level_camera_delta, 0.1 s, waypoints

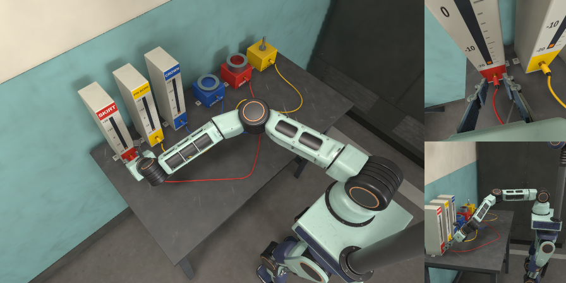R -318 985 531, -48 69 54, 75 0 66, 40. Base. Camera 1054, 0 85 53, 100 1 0

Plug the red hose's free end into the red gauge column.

R514468484500499500500 B500500500
